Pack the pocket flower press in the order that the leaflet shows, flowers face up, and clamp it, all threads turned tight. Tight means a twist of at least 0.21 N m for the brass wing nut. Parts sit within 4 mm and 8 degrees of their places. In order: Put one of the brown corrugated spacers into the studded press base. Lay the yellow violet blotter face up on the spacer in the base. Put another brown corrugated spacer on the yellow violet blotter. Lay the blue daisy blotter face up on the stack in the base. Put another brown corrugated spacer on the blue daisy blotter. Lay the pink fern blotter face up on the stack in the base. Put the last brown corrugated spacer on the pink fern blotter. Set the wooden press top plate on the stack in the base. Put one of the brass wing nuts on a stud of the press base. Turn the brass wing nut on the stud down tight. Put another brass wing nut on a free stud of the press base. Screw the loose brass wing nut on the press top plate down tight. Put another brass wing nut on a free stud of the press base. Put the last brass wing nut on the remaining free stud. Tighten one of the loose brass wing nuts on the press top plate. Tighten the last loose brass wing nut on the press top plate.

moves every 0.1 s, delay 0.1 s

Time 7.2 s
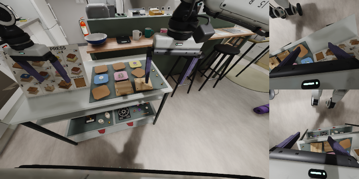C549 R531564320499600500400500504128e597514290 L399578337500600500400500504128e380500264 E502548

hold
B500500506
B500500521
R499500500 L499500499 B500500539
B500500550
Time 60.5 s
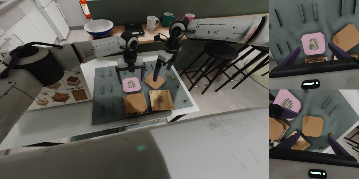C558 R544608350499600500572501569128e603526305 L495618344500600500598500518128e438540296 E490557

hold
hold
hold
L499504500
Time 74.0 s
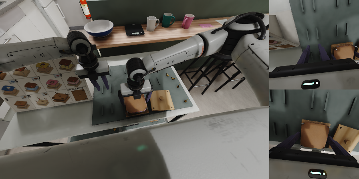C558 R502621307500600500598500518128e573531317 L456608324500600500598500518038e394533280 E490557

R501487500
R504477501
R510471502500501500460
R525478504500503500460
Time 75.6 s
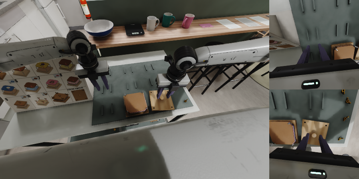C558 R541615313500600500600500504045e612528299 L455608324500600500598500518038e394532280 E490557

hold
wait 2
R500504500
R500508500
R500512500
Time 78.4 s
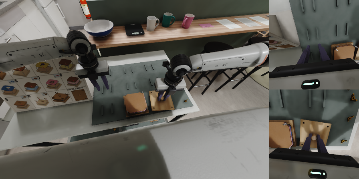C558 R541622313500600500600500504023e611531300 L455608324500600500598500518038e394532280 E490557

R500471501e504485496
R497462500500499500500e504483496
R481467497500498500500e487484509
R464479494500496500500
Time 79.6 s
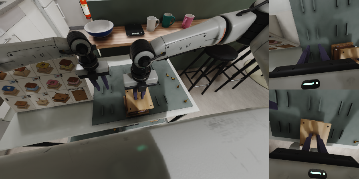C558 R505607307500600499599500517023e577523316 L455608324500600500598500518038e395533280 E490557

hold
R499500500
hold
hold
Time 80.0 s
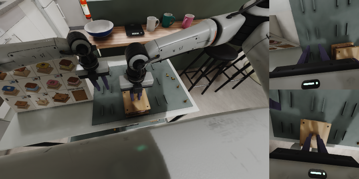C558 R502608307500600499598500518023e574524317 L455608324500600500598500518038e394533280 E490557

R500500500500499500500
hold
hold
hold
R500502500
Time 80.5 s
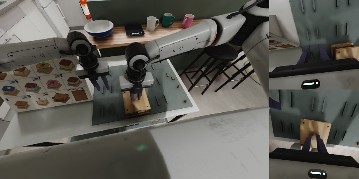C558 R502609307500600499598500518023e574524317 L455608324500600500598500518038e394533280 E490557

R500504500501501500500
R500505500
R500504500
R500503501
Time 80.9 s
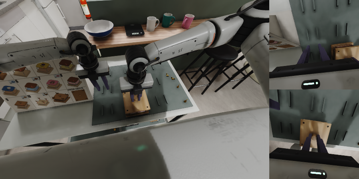C558 R502610307500600500598500518023e574524317 L455608324500600500598500518038e394533280 E490557

R500503501
hold
hold
hold
R500502499
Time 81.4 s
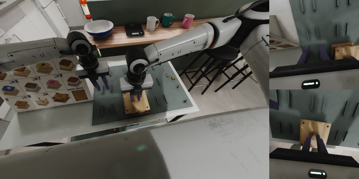C558 R502611307500600500598500518023e574525317 L455608324500600500598500518038e394533280 E490557

R500505499
R500507500
R500507500
R500507500
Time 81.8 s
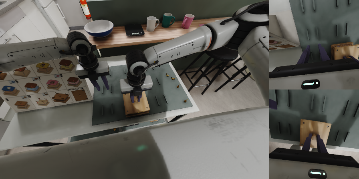C558 R502614307500600500598500518023e574526317 L455608324500600500598500518038e394533280 E490557

R500506500500500500522
hold
R500501500
hold
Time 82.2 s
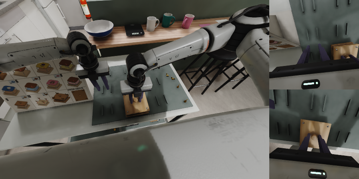C558 R502616307500600500598500518045e573528317 L455608324500600500598500518038e394533280 E490557

hold
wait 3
R500494500
R501487500500499500483
R506480503500493500500 L502497499500503499500
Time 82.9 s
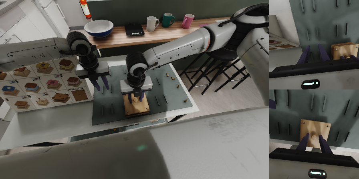C558 R502614307500600500598500518045e574527317 L455608324500600500598500518038e394533280 E490557

R515477507500486500500 L506494497501507497500
R528485513500474500500 L514494493503516493500
R540495517500463499500 L523497489505527489500
R546500520500458499500 L531499486508536485500
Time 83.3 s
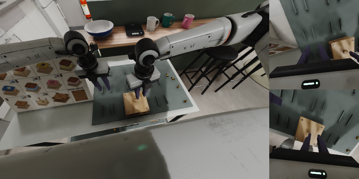C558 R511607311499600500589500546028e582523315 L460606322508600503600492500038e393533279 E490557

R547500521500456499500 L535499484511541483500
R546500521500455499500 L537498482515542483500
R546500521500455500500e537500476 L537498482518542484500
R547500521500455500500 L537497482521541484500
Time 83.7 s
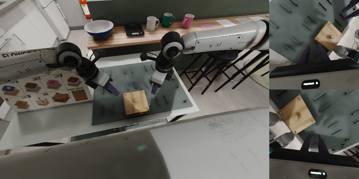C558 R531607320499600500541500591028e602524306 L475606314535593508576476440038e387539273 E490557

R547500521500455499500 L537498483523539485500e491516487
R546500521500454499500 L533503485524533487500e493516488
R546501521500454499500 L527509487521527489500
R547501520500455499500 L515517492513516493500
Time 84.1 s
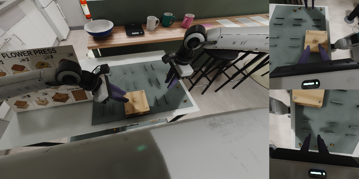C558 R552606330499600500475500597028e616525295 L490606307559580512529493404038e383546267 E490557

R546501520501456499500 L506522496505506497500
R542503519501459499500 L501519499
R536507516500465499500 L500512500
R524515511500476499500e502502497 L500506500
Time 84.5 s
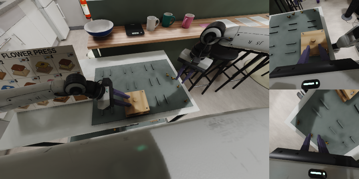C558 R571607338499600500423499563028e624527286 L493613306564576512519500402038e383552265 E490557

R512521506500487499500
R505523503500494500500
R501522501
R499518500501500500500
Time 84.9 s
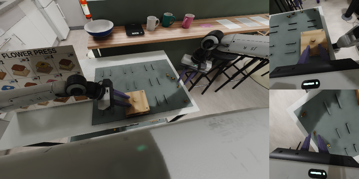C558 R577616340499600499412500548028e624529285 L493614306564576512519500402038e383553265 E490557

R499513500
R500507500
hold
hold
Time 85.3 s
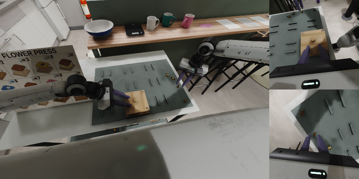C558 R576621340500600500412499548028e624531286 L493614306564576512519500402038e383553265 E490557

R500500500
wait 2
R499505500500502500500
R499510500499504500500
R499512500499503499500
R500513500
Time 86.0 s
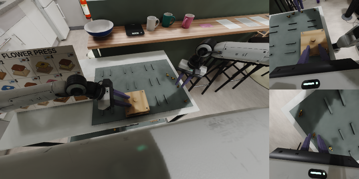C558 R576624340500600499414500551028e623531287 L493614306564576512519500402038e383553265 E490557

R500512500500501500500
R500510500
hold
hold
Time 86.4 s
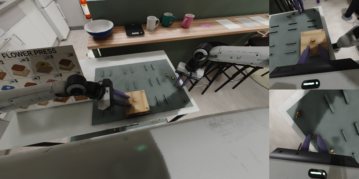C558 R576628340500600499415501552028e622533288 L493614306564576512519500402038e383553265 E490557

R500500500501500500480
hold
hold
hold
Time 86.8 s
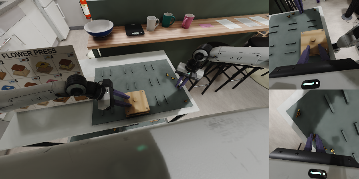C558 R576628340500600500415500552012e622533288 L493614306564576512519500402038e383553265 E490557

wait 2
R500494500500500500496 L500505500
R500486500 L499507500
R500474501 L499510500
R499464500499499500500 L499512500
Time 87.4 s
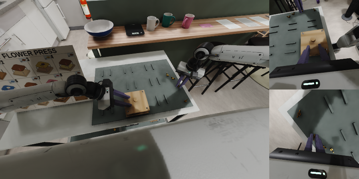C558 R576625340500600501415500552012e623532288 L493614306564576513519501402038e383553265 E490557

R491458499499496500500e500486499
R481461497499492500500e496484504
R469475494499487500500e490489512
R462490492499484500500
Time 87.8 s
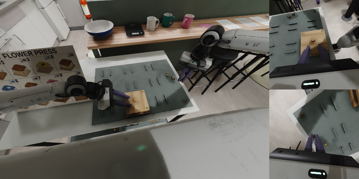C558 R572608340500600500412500547012e623526287 L493614306565575513519501402038e383553265 E490557

R458498492500483500500
R457501492500482500500
R457501492500482501500
R458501492499482501500
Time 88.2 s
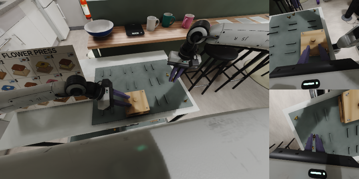C558 R554605336501600500403501523012e615525296 L493614306565575513519501402038e383553265 E490557

R458501492499482500500
R457500492500482500500e471494521
R458501492500483501500
R458501492500483501500
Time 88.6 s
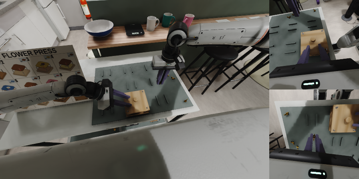C558 R535605332501600500400501495012e603523306 L494614306565575513519500402038e383553264 E490557

R458500492500482501500
R460501492500483500500
R469504494500487500500
R479508496500491501500
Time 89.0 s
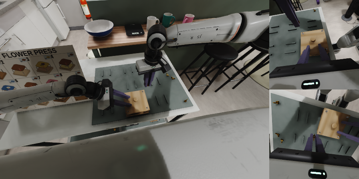C558 R517606328501600500405501469012e588523313 L494614306565575513519501402038e383553265 E490557

R490510499
R497509501
R500505501
hold
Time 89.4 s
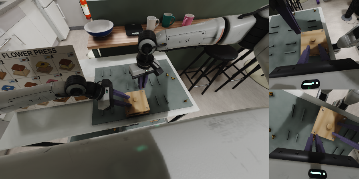C558 R511609326500600500408500461012e583525315 L493614306565575513519500402038e383553264 E490557

L499512499
hold
R500501501
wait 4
R500501502
hold
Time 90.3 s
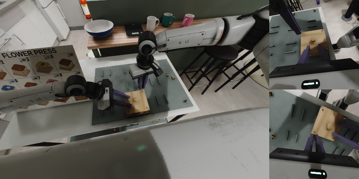C558 R511609326500600500408500462012e583526315 L494614306565575513519501402038e383553264 E490557

hold
hold
R502502497
R503504494
R504505493
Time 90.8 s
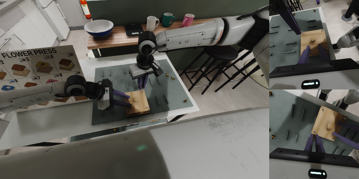C558 R511610326500600500408500461012e584526315 L494614306565575513519501402038e383553264 E490557

R504505494499499500500
R502505496
R500505499
R500504501
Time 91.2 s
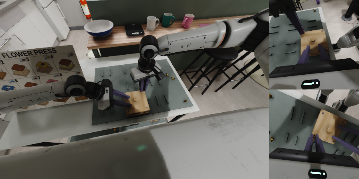C558 R513612323500600500408500461012e585527315 L493614306565575513519501402038e383553264 E490557

R500504501
R500504501
R500504501
hold
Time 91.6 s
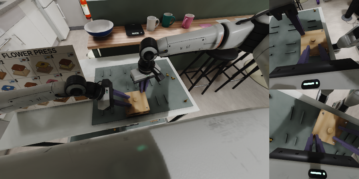C558 R513613323500600499408500461012e585528315 L494614306565575513519501402038e383553264 E490557

hold
hold
R500502501
R500503501
R500504501
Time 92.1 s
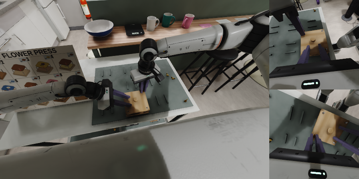C558 R512614323500600499408499461012e585528315 L494614306565575513519501402038e383553264 E490557

R501504501500504499500e497498501
R501503501500521499500e497496501
R501503501500540500500
R501503501500549500500
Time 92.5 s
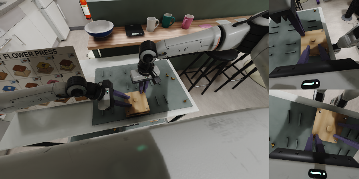C558 R512616323500600499402500481012e584528315 L494615306565575513519501402038e383554264 E490557

R501503501500551500500
R500503501500551500500
R500503501500551500500
R500503501500551500500e499498500
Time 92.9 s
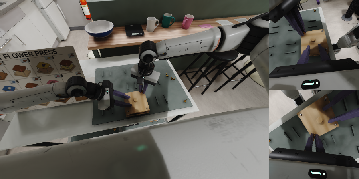C558 R512616323500600500416500554012e585529315 L494615306565575513519501402038e383554264 E490557

R500503501500551500500
R500503501500550500500
R500503501500550500500
R500503501500551500500
